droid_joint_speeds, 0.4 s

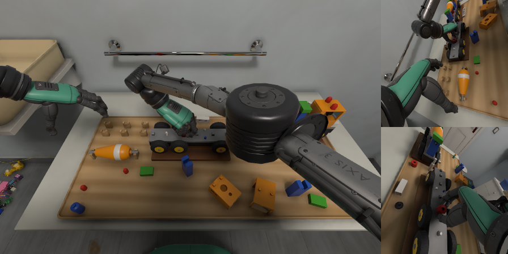R joints 84 -18 -98 33 75 -115 162, 500 25 835, -1 -3 -100, -35 -94 4, 25, tips 14 26 124, 24 66 125, 6 66 125, -10 42 56, -22 42 51. L joints 61 86 -57 112 108 -58 -39, 445 303 940, 0 1 -100, -53 85 1, 96, tips 15 19 120, 21 -112 120, 4 -113 121, -12 -113 118, -29 -110 98. Torso joints 244. Base. Head 0 43. Camera 136 1 1292, 64 0 -77, 0 -100 0

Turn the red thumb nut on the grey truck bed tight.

[0.02, -0.02, -0.05, -0.04, 0.05, 0.01, 0.00, 0.68, 0.001, -0.007, 0.000, 0.000, 0.009, 0.000, 0.000, 0.006, 0.000, 0.001, -0.003, 0.006, -0.001, -0.002, 0.005, 0.00, 0.00, 0.00, 0.00, 0.00, 0.00, 0.00, 0.00, 0.000, 0.000, 0.000, 0.000, 0.000, 0.000, 0.000, 0.000, 0.000, 0.000, 0.000, 0.000, 0.000, 0.000, 0.000, 0.000, 0.000, 0.000, 0.000, 0.00, 0.00]
